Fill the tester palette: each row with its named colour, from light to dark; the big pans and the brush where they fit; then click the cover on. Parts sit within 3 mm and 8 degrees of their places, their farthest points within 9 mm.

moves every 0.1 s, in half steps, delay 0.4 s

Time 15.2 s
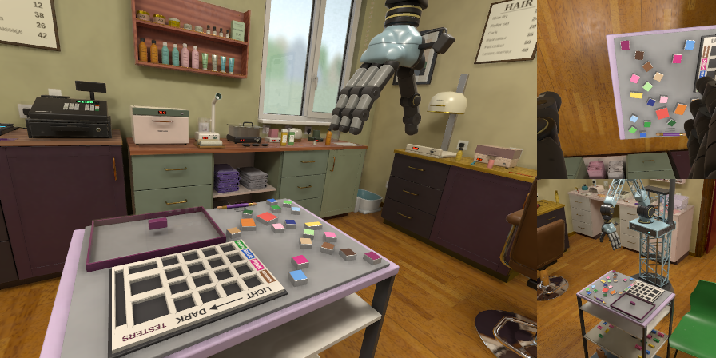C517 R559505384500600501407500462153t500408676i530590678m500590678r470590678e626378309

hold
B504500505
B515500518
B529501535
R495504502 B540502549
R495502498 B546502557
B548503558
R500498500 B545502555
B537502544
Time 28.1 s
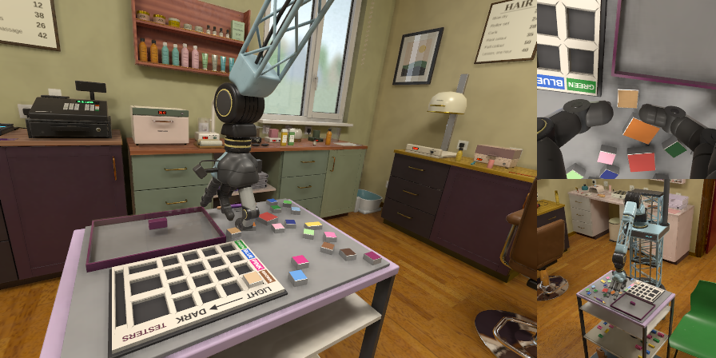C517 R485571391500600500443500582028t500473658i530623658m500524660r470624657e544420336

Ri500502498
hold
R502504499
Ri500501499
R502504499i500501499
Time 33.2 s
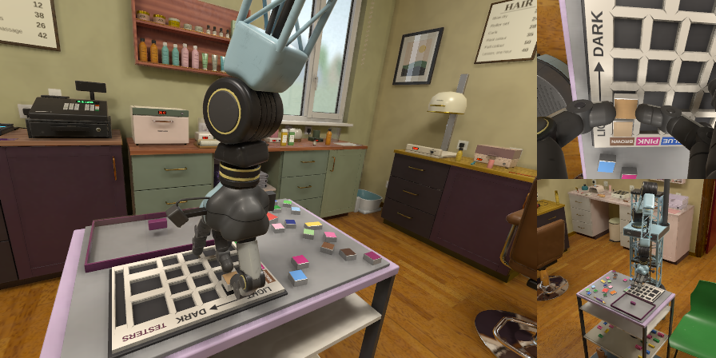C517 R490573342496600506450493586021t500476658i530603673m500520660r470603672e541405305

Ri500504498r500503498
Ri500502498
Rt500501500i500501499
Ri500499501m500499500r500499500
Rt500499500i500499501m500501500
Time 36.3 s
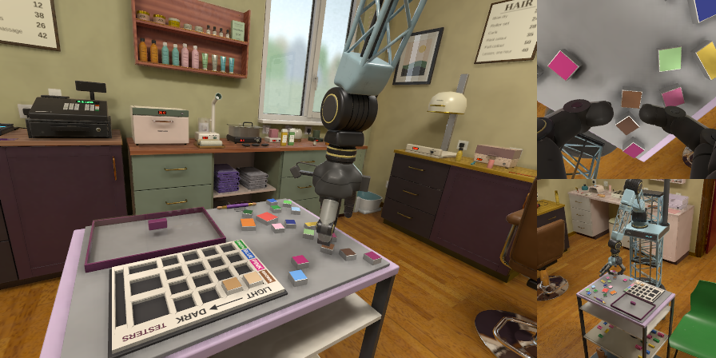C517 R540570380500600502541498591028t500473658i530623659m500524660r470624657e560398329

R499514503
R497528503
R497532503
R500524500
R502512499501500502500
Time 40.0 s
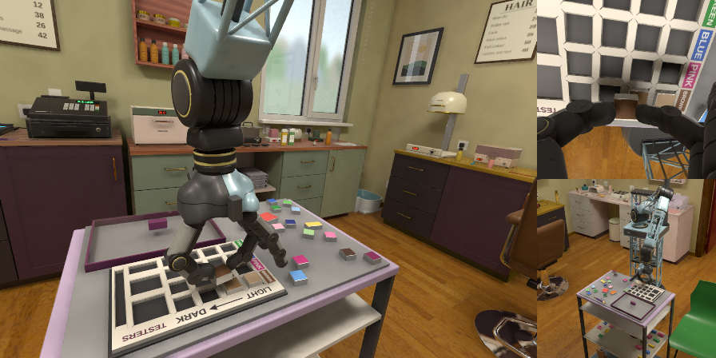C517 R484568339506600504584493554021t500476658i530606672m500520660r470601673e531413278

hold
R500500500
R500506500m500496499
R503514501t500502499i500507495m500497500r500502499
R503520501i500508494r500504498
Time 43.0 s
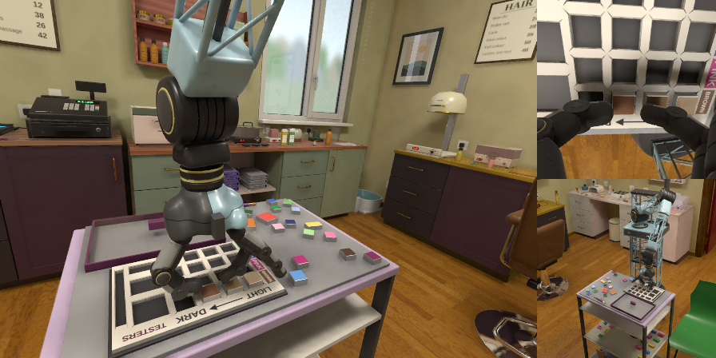C517 R482572338506600504587493550029t500473658i530612667m500526660r470615665e527419275

R597498551498446501500i500505496m500499500r500503497
R596500549498444501500i500504496r500505496
R593500546497446499500i500503497r500503497
R587500544499450498500r500506494
R582500542500452500500
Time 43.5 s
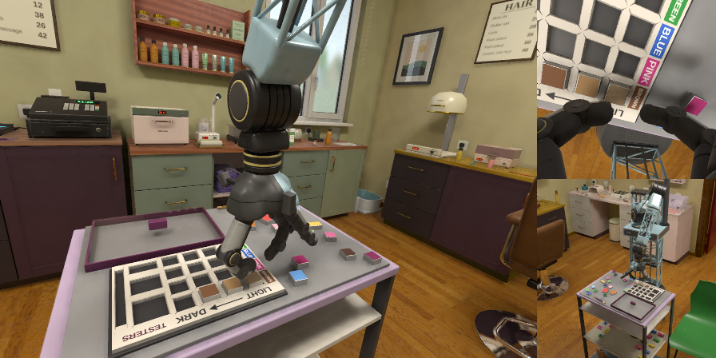C517 R504569350504600505565494576029t500473658i530622660m500525660r470619662e537407289

R580498541498454501500r500505496e554478568
R578498542498456501500r500508493e552484564
R577500540498456501500r500505496e550486559
R576502539498454501500r500503497e549490557
R572504538498456501500e555492561
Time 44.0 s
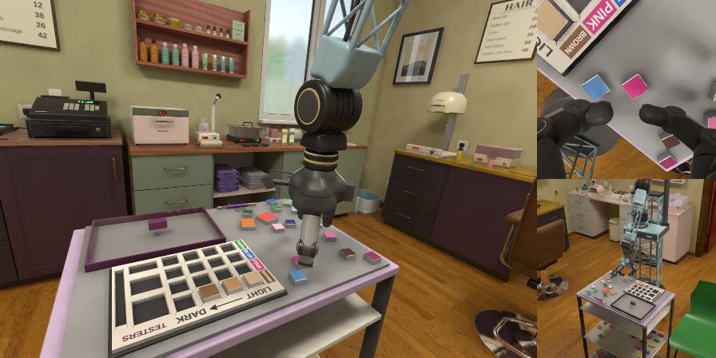C517 R530569364501600506517494598028t500473658i530625657m500524660r470619662e554396315

R562506532497462499500e555494559
R540508522500472500500e537500545
R520508511500482500500
R508506503
R503502501
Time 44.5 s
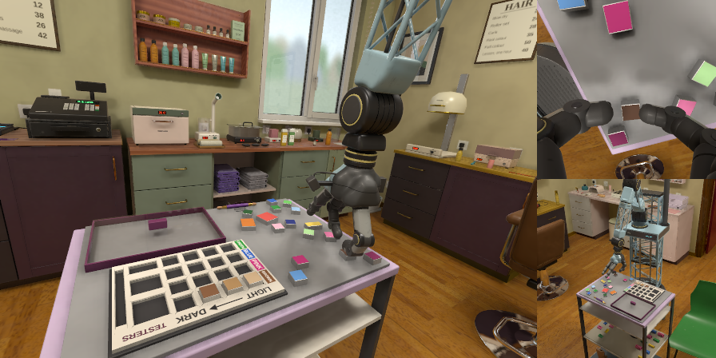C517 R547569373499600505480495598028t500473658i530625657m500524660r470624657e565394329

hold
hold
hold
R499516503
R499530503
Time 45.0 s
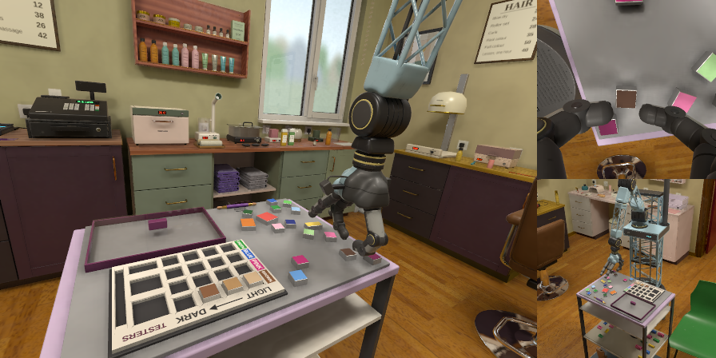C517 R551571376498600504469496595028t500473658i530625657m500524660r470624657e571394336

R499532503
R500522500
R500510500
hold
hold
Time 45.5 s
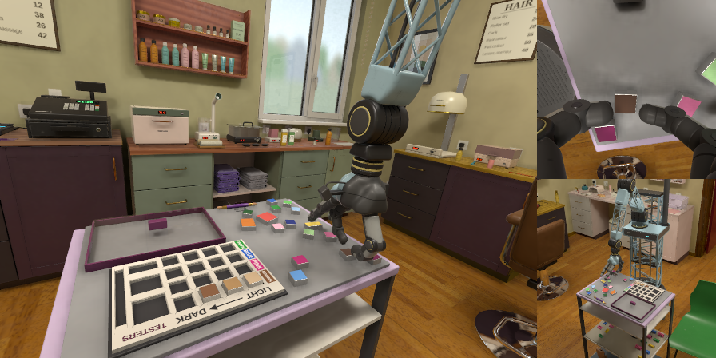C517 R551575376499600504469496595028t500473658i530625657m500524660r470624657e569396338

R500500500
Rt500502500m500498500
Rt500505500m500495500
Rm500495500
Rt500504500m500495500
Rt500499500i500499501m500498499
Rt500501499i500495504m500496498r500496504
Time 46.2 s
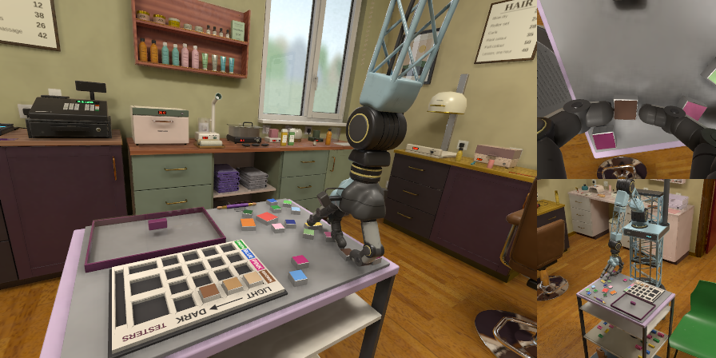C517 R551577376498600504469496595025t500475658i530625657m500522660r470624657e569399341

R500500500i500493506m500496497r500493506
R499486498t500503499i500493506m500495498r500493506
R494470496i500492506r500492506
R471460484i500492506r500492506
R443460470500496500500i500492506r500492506
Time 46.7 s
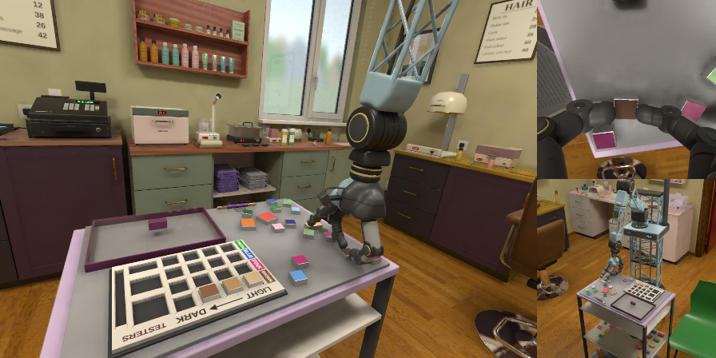C517 R551577376498600504469496595021t500476658i530622659m500520660r470623658e569399340

R420474459502494499500i500492505r500492505
R409486453502494499500i500492505r500494504
R405496448500494500500
R403500449500492500500t500504498i500494503r500495503
R405500448501492502500r500497502
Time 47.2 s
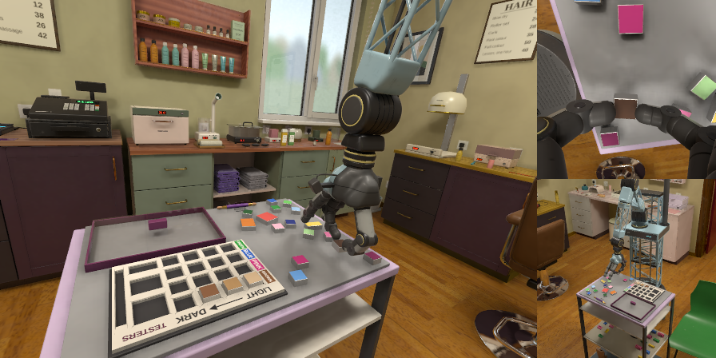C517 R540568370498600505467495594020t500476658i530610668m500520660r470610669e565393328

R403500449503492501500i500496502
R406500450503494501500
R405500448501494502500
R405500448501492502500
R406500450501492502500
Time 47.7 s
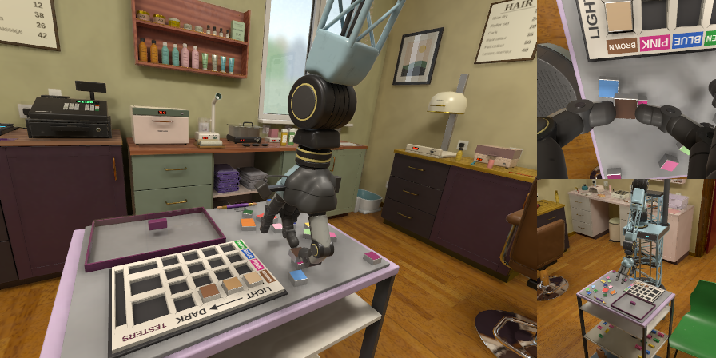C517 R515568356498600505461494592020t500476658i530601673m500520660r470604672e552397312

R404500451501494502500
R406500452501494502500
R417502456501492502500
R433504462501492502500e472526462
R455508476e479522472
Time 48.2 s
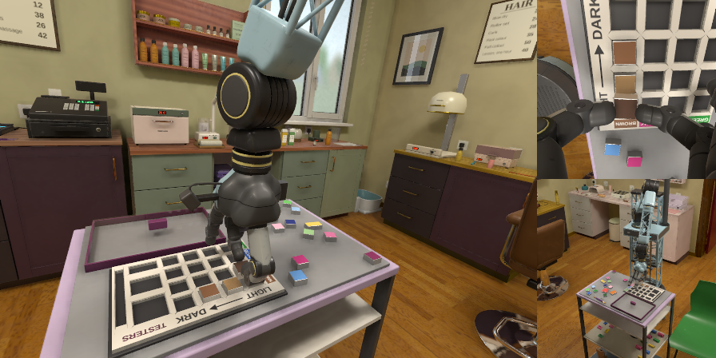C517 R491568343497600506456493589020t500476658i530600674m500520660r470604672e543401301

R475510487501496502500e486516489
R491506495e496506500
Re499500503
hold
R500500500
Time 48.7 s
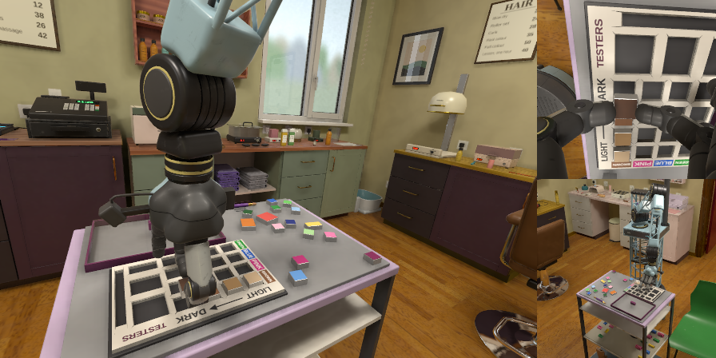C517 R473569333496600506451493587020t500476658i530600674m500520660r470604672e535409290

R500502500
R500508500t500503498i500502499m500497499r500502499
R500516500500502500500t500502498i500504498r500503498
R499520498i500506497r500504497
R499518498t500502499i500507496m500497499r500505496
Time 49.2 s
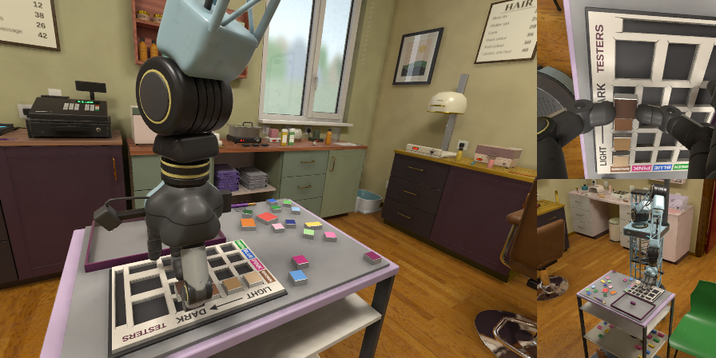C517 R473570332495600507450492586020t500476658i530600674m500520660r470604672e534409290

R500514500i500507496m500498499
R501510502i500506496r500504497
Ri500505497r500503498
Rt500501499r500503498
Ri500503498
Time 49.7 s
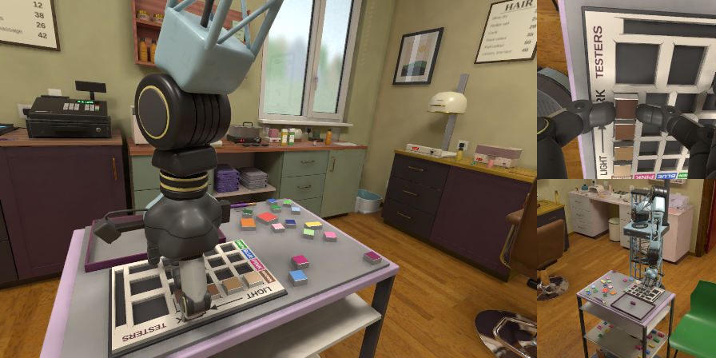C517 R472574332496600507451492587021t500476657i530607670m500520660r470609669e533412290

Rr500502498
Rt500501500r500501499
Ri500499500m500499500r500500501
Rt500499500i500499501m500501500r500499501
hold
Rt500498500m500502500
Rt500497500i500505496m500504500r500506496
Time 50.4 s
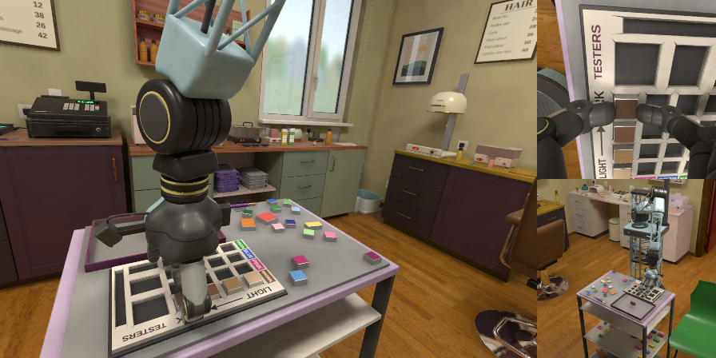C517 R472575332495600507451492587021t500476657i530613666m500520660r470614665e532413291

Rt500498500i500508494r500509493
Ri500509493r500509493
R500498500i500507494r500505495
R502484504r500503497
R507472512i500502498r500503497
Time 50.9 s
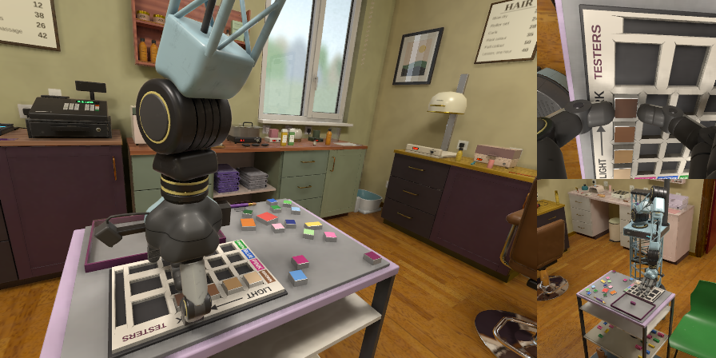C517 R472575332495600507451492587025t500474657i530615665m500523661r470616664e532413291

R522470536i500504497r500506494
R538478562500502500500r500508493
R550488583500506500500i500503497
R556494591500506500500i500501499
R556498593500506500500
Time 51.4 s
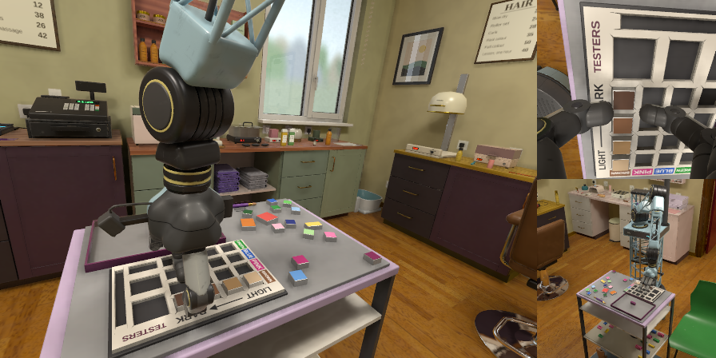C517 R474571334495600507451492587028t500474657i530621660m500524661r470617664e534411291

R558500592500506500500r500505496
R558500592500506500500
R558500592500506500500r500502498
R556500593500506500500
R556500593502506499500
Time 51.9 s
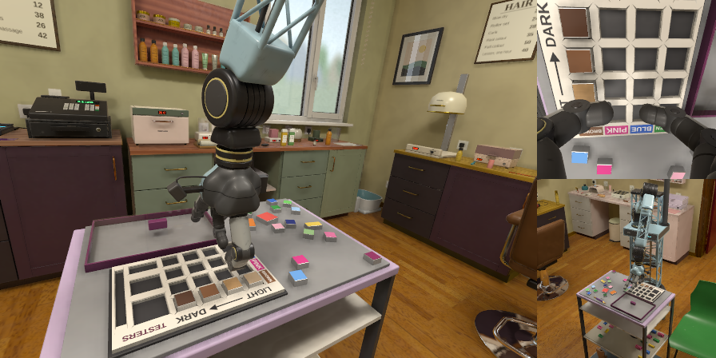C517 R487569357496600507455492589028t500473657i530625657m500524661r470622660e540407305

R558500592502506499500
R556502591500506500500
R550504583500506500500
R543504566500506500500
R526506543502506499500
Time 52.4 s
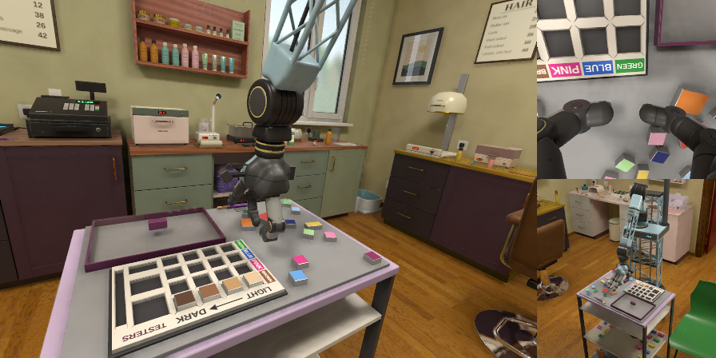C517 R502569383496600508460491591028t500473657i530625657m500524661r470625657e546407322

R515510524
R506508508
hold
hold
R500500500
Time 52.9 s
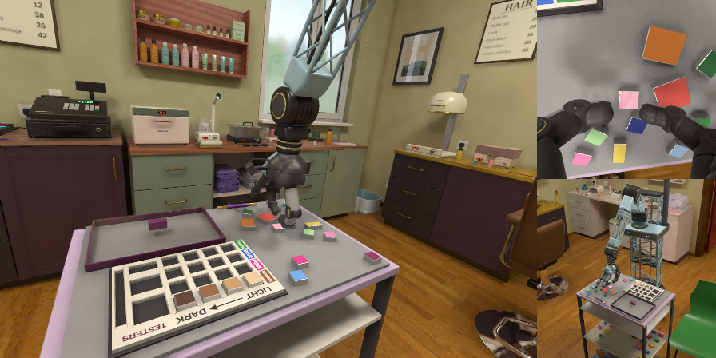C517 R512570400497600508465492593028t500473657i530625657m500524661r470625657e552410335

R500502500
R499514503
R495526504
R495528504500502500500
R498522501
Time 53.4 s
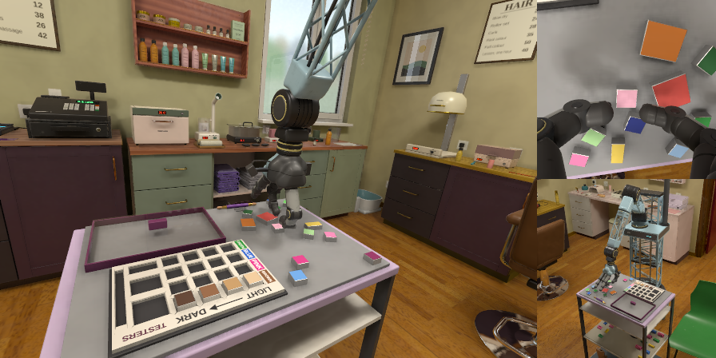C517 R513571401497600508465491593028t500473657i530625657m500524661r470625657e552410336

hold
R500504500
hold
hold
Rt500502500m500498499
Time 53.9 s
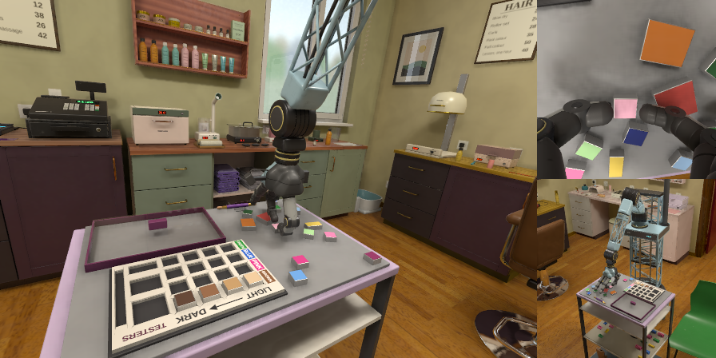C517 R512577402497600508465491593028t500473657i530625657m500524661r470624657e550414338

Rt500505500m500494499
hold
Rm500495500
Rt500499500m500499500
Rt500500499i500496504m500496498r500496504
R500500500t500501499i500493506r500493506
R500490500t500503499i500493506m500495498r500493506
R498478496i500492506r500492506
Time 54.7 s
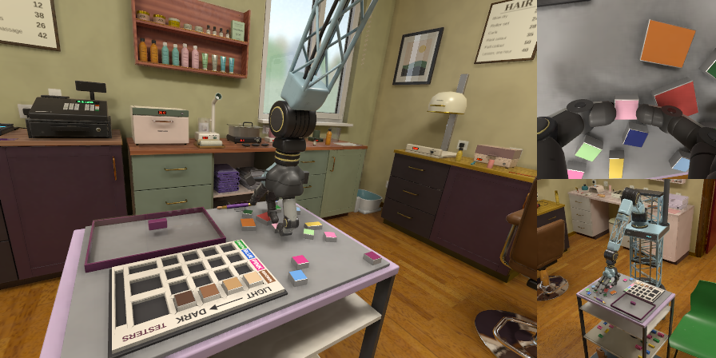C517 R512577402497600508465491593021t500477658i530625657m500521660r470624657e550415338

R495468483500510500500i500492506r500492506
R488464468500520500500i500492506r500492506
R479470452500534500500i500492505r500492505
R474480441500548500500i500493504r500494504
R472490436499556498500
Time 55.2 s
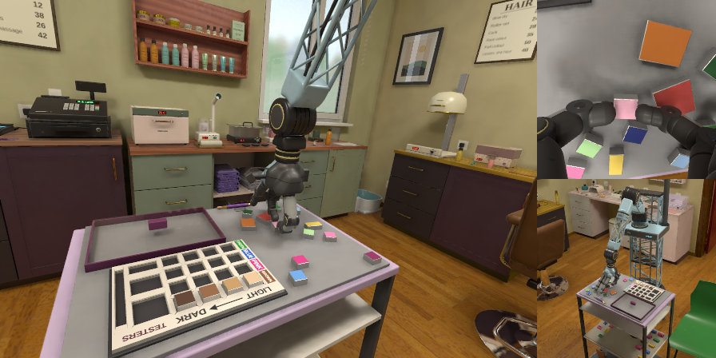C517 R512574401497600508466491594021t500476658i530616664m500520660r470616664e550412336

R471496434499558498500i500494503r500496502
R471500434499558498500i500494503e455512417
R473500433500556500500e456514416
R471500434500556500500r500497502e463514420
R472500436500558500500e467516425
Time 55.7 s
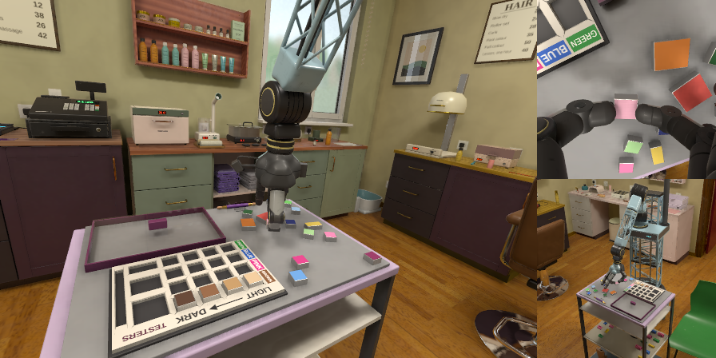C517 R507568388499600508501492600021t500476658i530606671m500520660r470607670e544409321

R472500436499558498500e469518426
R472502436499558498500e473518429
R475504443502552499500
R480504454500544500500r500501499
R489508470500532500500
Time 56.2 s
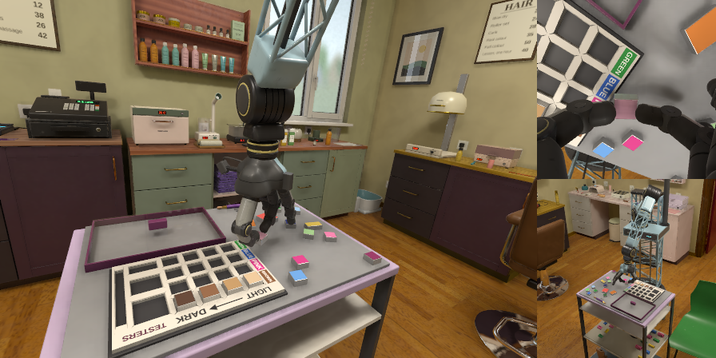C517 R500568370503600507553493585021t500476658i530600673m500520660r470602673e534412299

R494510485500520500500
R497506493500510500500r500498500
hold
hold
hold
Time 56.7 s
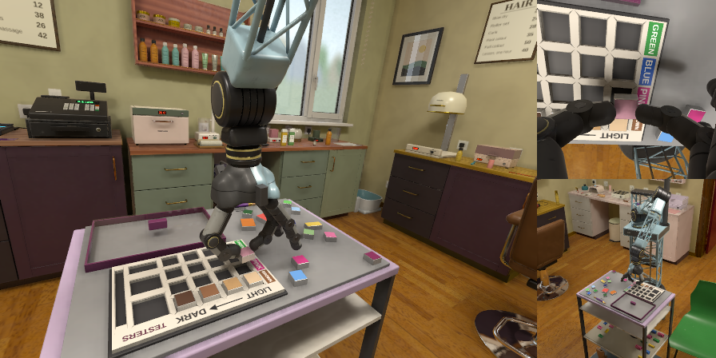C517 R494570356506600505585492552021t500476658i530600673m500520660r470602673e528417284

R501510502
R503518503i500502499m500496499r500503499
R503522501t500502499i500504498m500497499r500505498
R500520500i500506497r500507497
R500514500i500507496r500506496
